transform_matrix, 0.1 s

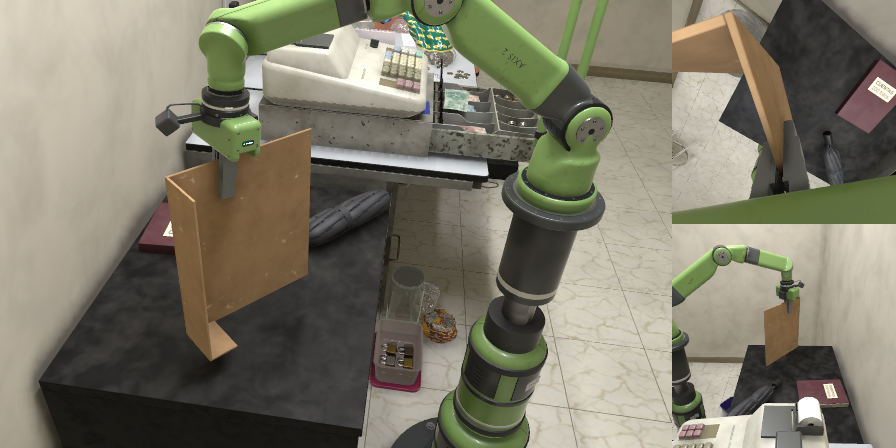R 519 192 284, 6 7 -100, 75 -66 0, 3. Camera 273 907 778, 9 -81 -58, -99 -14 5
matrix: 0.658 0.751 0.061 0.519 0.748 -0.660 0.066 0.192 0.090 0.002 -0.996 0.284; gripper: 0.003

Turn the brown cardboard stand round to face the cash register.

matrix: 0.855 0.512 0.078 0.516 0.510 -0.859 0.045 0.187 0.090 0.002 -0.996 0.291; gripper: 0.000
